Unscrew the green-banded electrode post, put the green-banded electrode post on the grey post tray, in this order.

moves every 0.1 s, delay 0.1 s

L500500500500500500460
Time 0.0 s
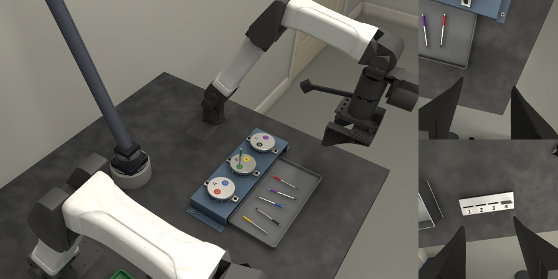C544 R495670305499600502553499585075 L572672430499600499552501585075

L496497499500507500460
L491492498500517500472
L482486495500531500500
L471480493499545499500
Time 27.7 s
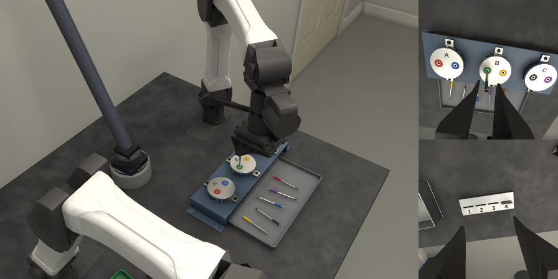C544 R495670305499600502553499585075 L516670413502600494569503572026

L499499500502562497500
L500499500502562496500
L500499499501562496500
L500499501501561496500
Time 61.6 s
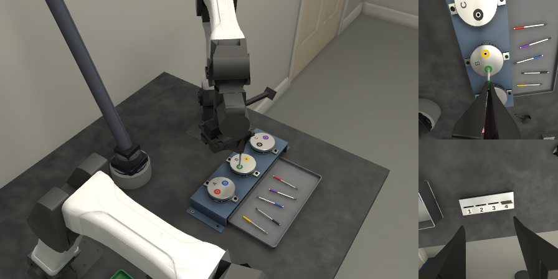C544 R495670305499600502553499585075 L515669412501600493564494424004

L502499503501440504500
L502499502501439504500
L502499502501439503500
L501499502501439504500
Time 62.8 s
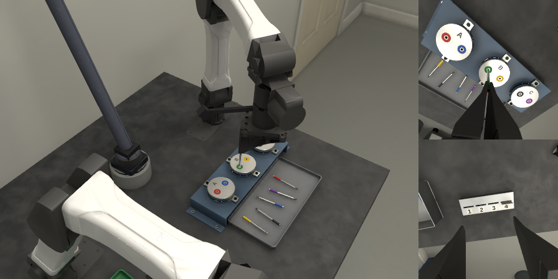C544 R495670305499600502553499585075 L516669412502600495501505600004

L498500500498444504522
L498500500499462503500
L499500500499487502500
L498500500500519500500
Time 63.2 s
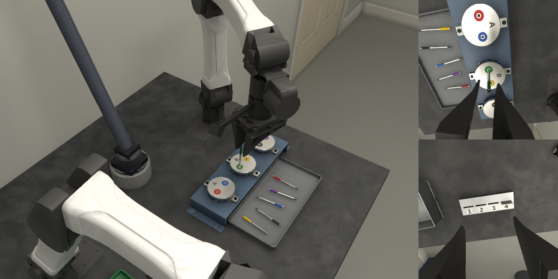C544 R495670305499600502553499585075 L516669412503600495443506582026

L497499500500543499500
L499498499500556498500
L499498497500558498500
L499498497500560497500
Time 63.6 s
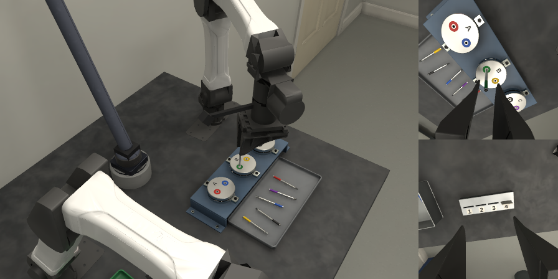C544 R495670305499600502553499585075 L516669413502600495495505600026

L498499497501560497500
L499499499501560497500
L499499499501560497500
L499499499501560497500
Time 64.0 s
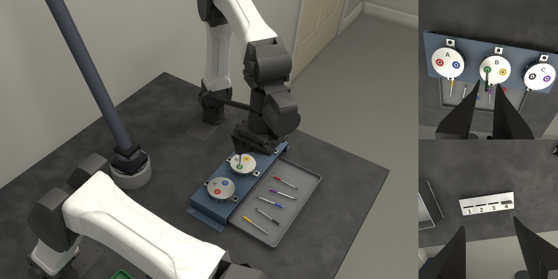C544 R495670305499600502553499585075 L515669413502600494569503572026

L499499499501560497500
L500499499502559497500
L500499499502560496500
L500499499501560496500
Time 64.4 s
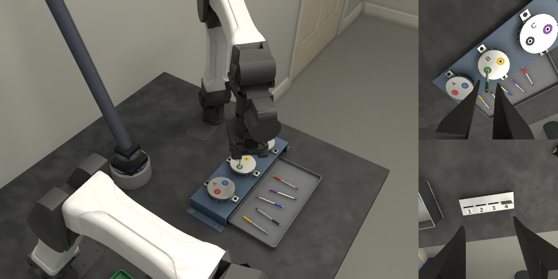C544 R495670305499600502553499585075 L515668413501600494600499500026

L500500501501559496500
L501500504501559496500
L501498503501560496500
L501498501500560496500
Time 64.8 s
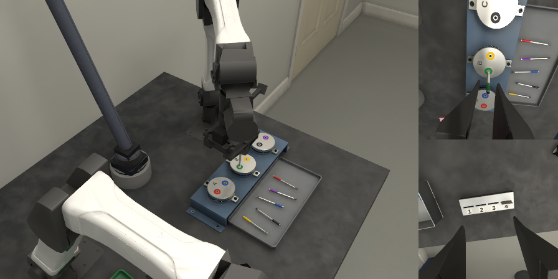C544 R495670305499600502553499585075 L515669413500600495569496428026

L500498501500560496492
L500499502500559496500
L500499502500556496500
L501500502500538497500
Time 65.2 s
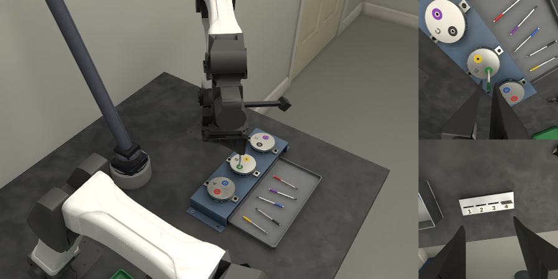C544 R495670305499600502553499585075 L515668412500600494496494400018

L500500502501517498500
L501500503
hold
hold
hold
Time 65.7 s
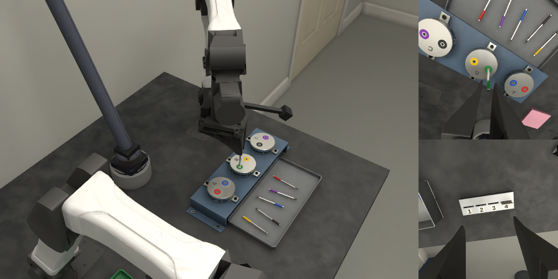C544 R495670305499600502553499585075 L515668412500600494473494404018

L502500503500501499488
L502501503500497499500
L502501503500478500500
L503501503500457502497
L503501503501444503500
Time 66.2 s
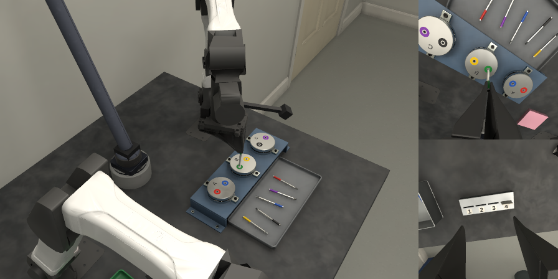C544 R495670305499600502553499585075 L514668412500600493482493402004

L502501503502440503500
L502500503502440503507
L503500502501440503500
L503499502501440503500
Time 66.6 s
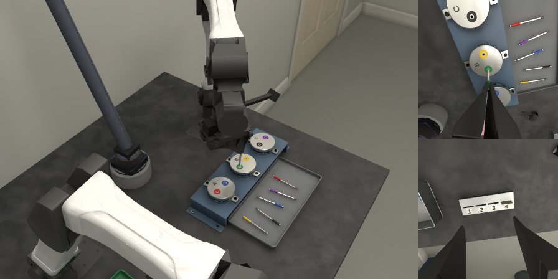C544 R495670305499600502553499585075 L515669412500600493555494417004

L502499503501440503500
L502499502501440503500
L502499502501440503500
L501498502501441504500
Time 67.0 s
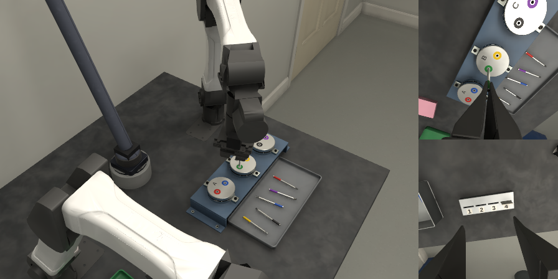C544 R495670305499600502553499585075 L515669412501600492598498483004

L500498502501441504500
L500498501501441504500
L500498501501440504500
L499498502500441504500
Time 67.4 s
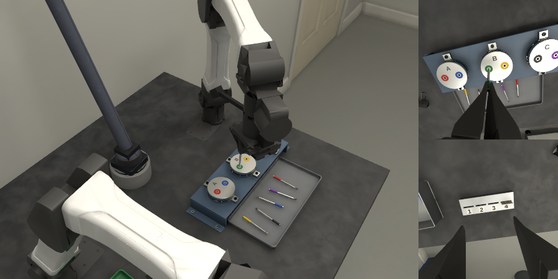C544 R495670305499600502553499585075 L516669412502600493581502559004

L499498501499440504500
L499499501498441504500
L499499500498441504500
L498499500498441504500
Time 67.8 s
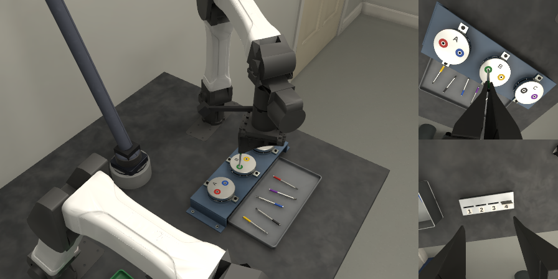C544 R495670305499600502553499585075 L516669412502600495514505599004

L498500500498444504522
L498500499498463503500
L499499499499487502500
L499499499499518500500
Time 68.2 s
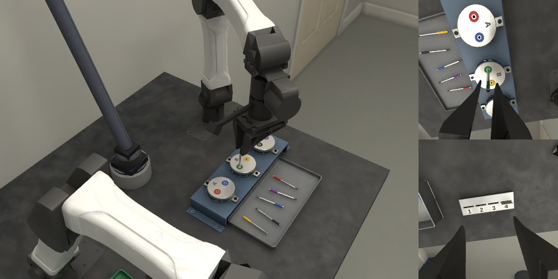C544 R495670305499600502553499585075 L516669412502600495448505585026

L497498500500542499500
L498498497500556498500
L500498496500558498500
L498498497500558498500
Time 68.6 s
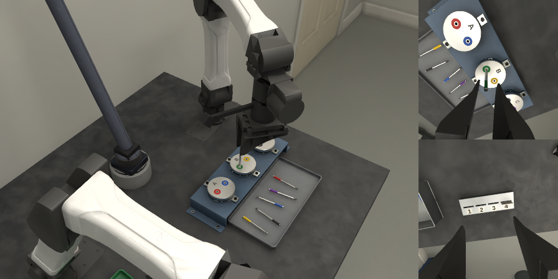C544 R495670305499600502553499585075 L516669413502600495489505599026

L498498497500559498500
L498498498500560498500
L499499498501559498500
L498499499501559497500
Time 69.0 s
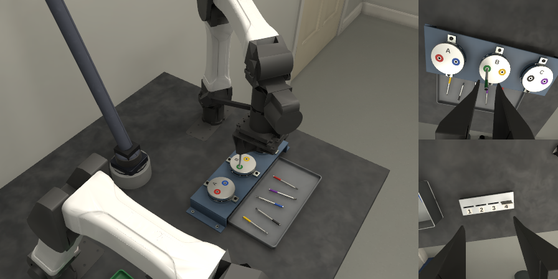C544 R495670305499600502553499585075 L516668413502600494563503577026

L498499499501559497500
L499499500501559497500
L500499499502559497500
L499500500502559497500
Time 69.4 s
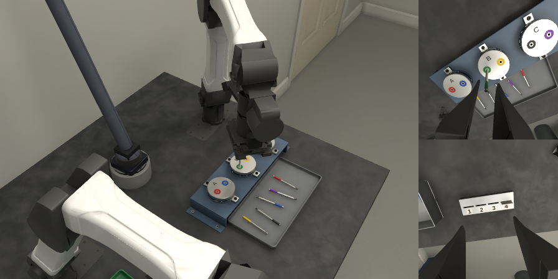C544 R495670305499600502553499585075 L516668413502600493600499508026

L499500501502560497500
L499500503501560496500
L500499503500559496500
L500498503500558496500
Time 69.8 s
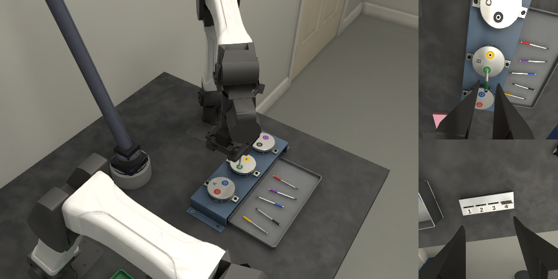C544 R495670305499600502553499585075 L515668412501600495575496434026

L501498502500559496492
L500499501500560496500
L500500501500555496500
L500500502500536497500
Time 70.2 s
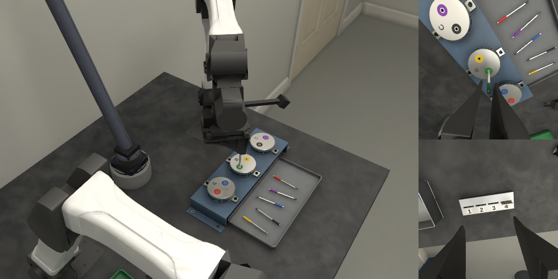C544 R495670305499600502553499585075 L515668412500600494504494400018

L500500502501516498500
hold
hold
L502500502500501499500
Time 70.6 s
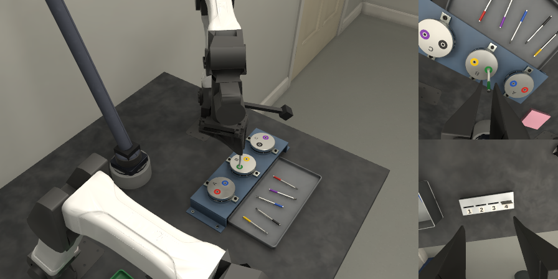C544 R495670305499600502553499585075 L515668412501600494473494404018

hold
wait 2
L501499502500501499488
hold
hold
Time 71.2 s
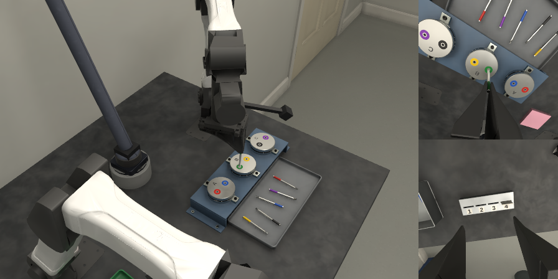C544 R495670305499600502553499585075 L515668412500600494473494404005

L502499502501500499497
hold
hold
L501499502500489500507
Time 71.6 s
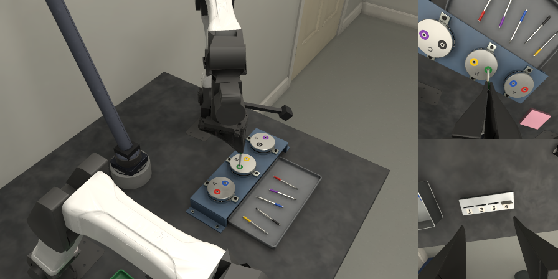C544 R495670305499600502553499585075 L515668412500600494473494404004

L502499502500467501500
L502499502501448502500
L502499502501441503500
L502499502501440503500
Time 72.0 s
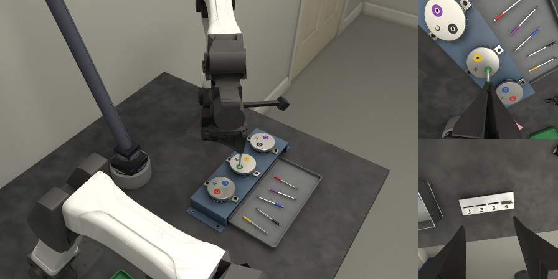C544 R495670305499600502553499585075 L515668412500600493520494402004

L502498502501440503500
L502498501500439503500
L502498501500440502500
L501498501500440503500
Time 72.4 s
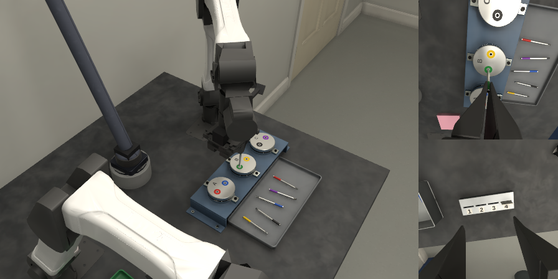C544 R495670305499600502553499585075 L515669412501600493584496447004

L501497501500439503500
L501497501500439504500
L501497500500439504500
L500497500500440504500
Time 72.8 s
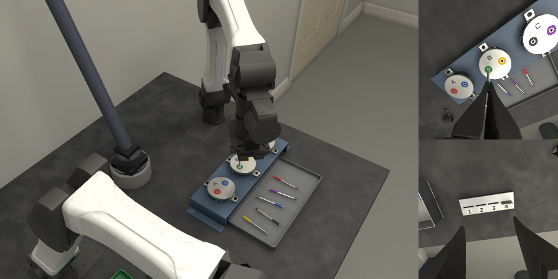C544 R495670305499600502553499585075 L515669412501600493597500524004

L500497500500440504500
L500497500500440504500
L500497500499439503500
L500497500498439503500
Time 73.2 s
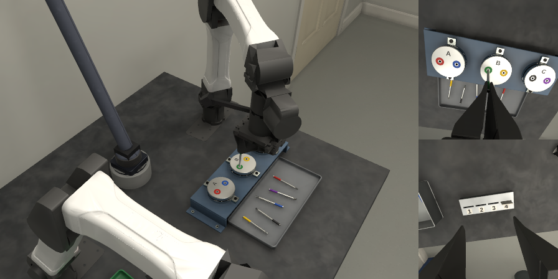C544 R495670305499600502553499585075 L516669412501600496549503587004

L499498500497440503500
L499498499497452503522
L499498499498473502500
L499498499499503501500
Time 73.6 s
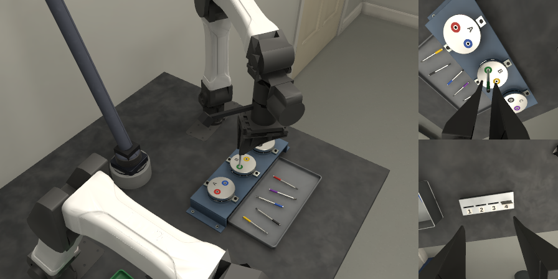C544 R495670305499600502553499585075 L516668412502600495481505598026

L498499501500532499500
L499499500500550498500
L499498498500558497500
L499498498501559497500
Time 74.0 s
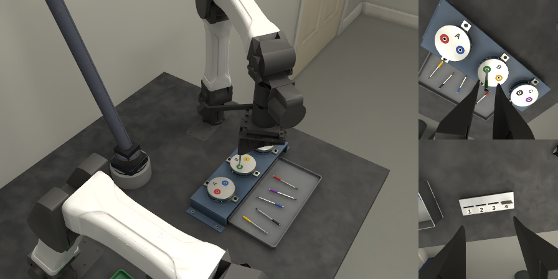C544 R495670305499600502553499585075 L516668413502600495524505597026

L499499498501560497500
L499499498501560497500
L499499499501560497500
L500499499501559497500
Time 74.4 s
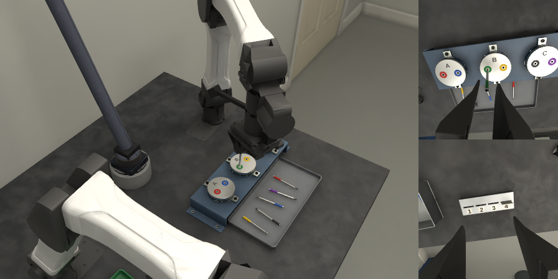C544 R495670305499600502553499585075 L515668413502600494587502549026

L500500500502560496500
L500500500502560496500
L500500500502561496500
L500500503502560496500
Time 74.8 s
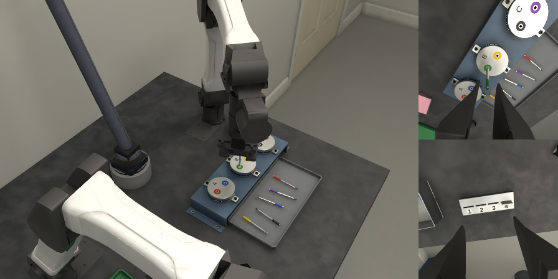C544 R495670305499600502553499585075 L515668412501600494596497471026

L500499504501560496500
L500498504500559496500
L501498503500560496500
L501498502500560496492
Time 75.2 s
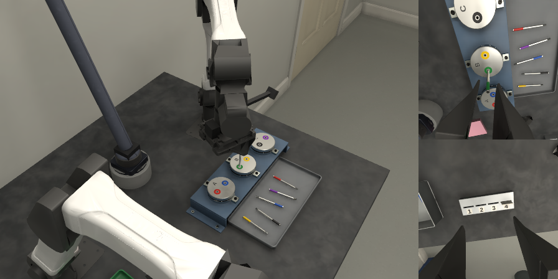C544 R495670305499600502553499585075 L515668412500600494545495411026

L500499502501559495500
L500500502501548496500
L500500503501527498500
hold
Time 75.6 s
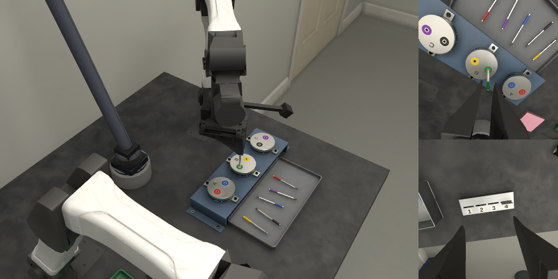C544 R495670305499600502553499585075 L515668412501600494476494403018

hold
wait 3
L501501504500500499488
L500501505500497500500
L501501504500478501500
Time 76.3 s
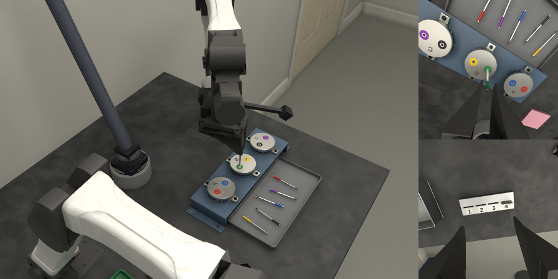C544 R495670305499600502553499585075 L515668412501600494473494404007

L502501503500456502497
L502501503501443503500
L501500503501440503500
L501500503501440503507
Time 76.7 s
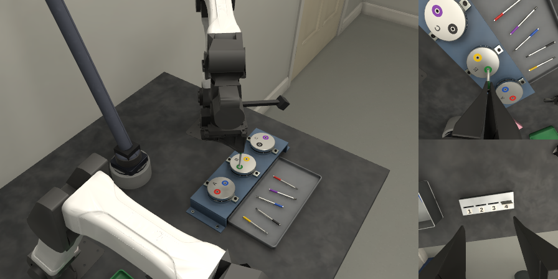C544 R495670305499600502553499585075 L515668412501600493519493402004

L501499503501439504500
L501499502501439504500
L501499502501439504500
L501498502500440504500
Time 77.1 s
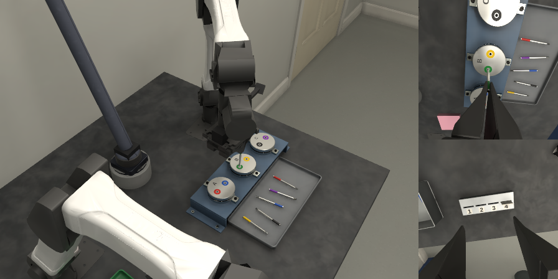C544 R495670305499600502553499585075 L515668412501600493584495446004

L501498501500441503500
L501498501501439504500
L500498501501439504500
L500498501500439504500
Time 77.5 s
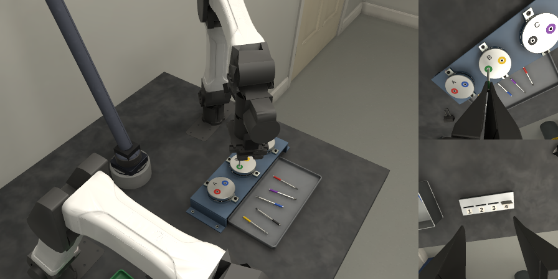C544 R495670305499600502553499585075 L515669412502600493597500524004

L500498501500440504500
L499498502499440504500
L499498501498441504500
L499498501498440504500
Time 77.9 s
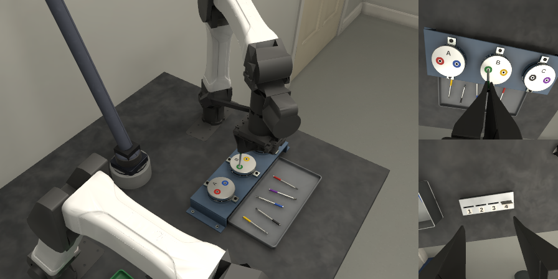C544 R495670305499600502553499585075 L516669412502600495549503587004

L499499501498444504522
L498499500498463503500
L498499500499487502500
L498498500500518500500
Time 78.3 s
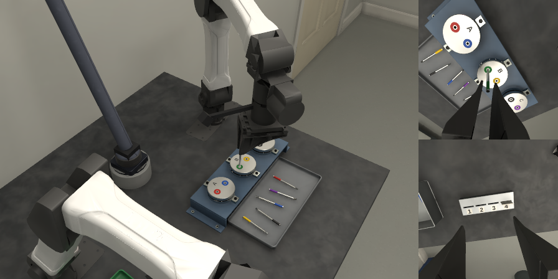C544 R495670305499600502553499585075 L516668412502600495482506598026

L498498501500542499500
L499498499500555498500
L498499498501559498500
L498499498501560498500
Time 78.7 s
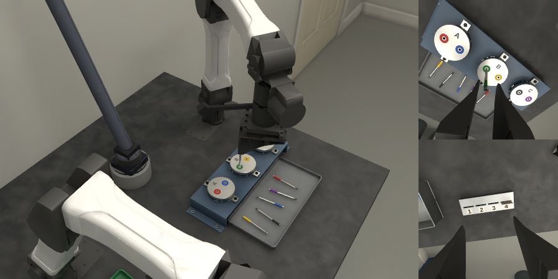C544 R495670305499600502553499585075 L516668413502600494525505597026

L499499498501560498500
L499499499501560497500
L498499499501560497500
L498499499501561497500
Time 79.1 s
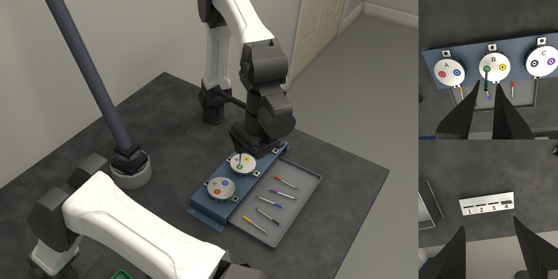C544 R495670305499600502553499585075 L516668413502600494587501549026

L500499499502560497500
L500500500502560497500
L499500501501560496500
L499500504501560496500
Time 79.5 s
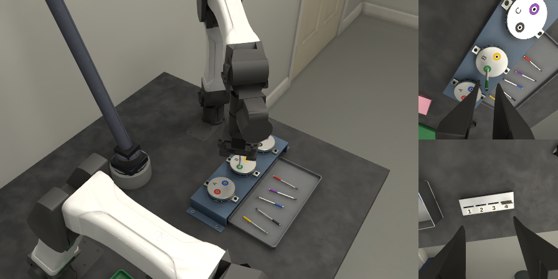C544 R495670305499600502553499585075 L515668412501600494595497470026

L500498503501560496500
L501498501500559496500
L500499502500559496492
L500499503501560496500
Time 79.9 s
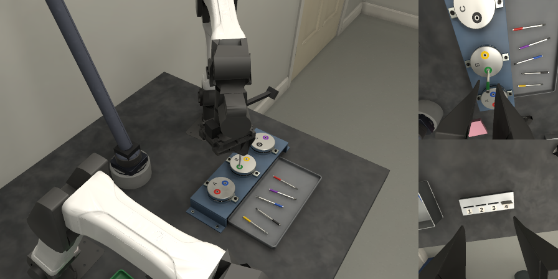C544 R495670305499600502553499585075 L515668412501600494545495411026

L500499502500556496500
L501499502500538497500
hold
L501500502
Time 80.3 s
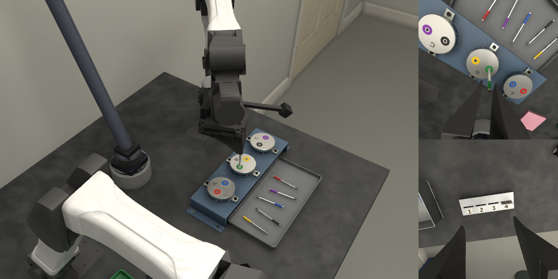C544 R495670305499600502553499585075 L515668412500600494476494403018

hold
L502500503501501499488
hold
hold
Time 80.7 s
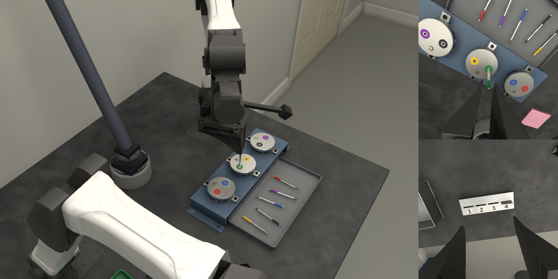C544 R495670305499600502553499585075 L515668412501600494473494404007

L501500503500500499497
hold
hold
L502501503501496499507
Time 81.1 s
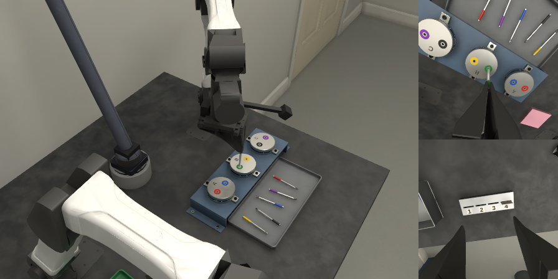C544 R495670305499600502553499585075 L514667412501600494472494404004

L502500503501477501500
L503500503501456502500
L502499503501443502500
L502499503501439502500
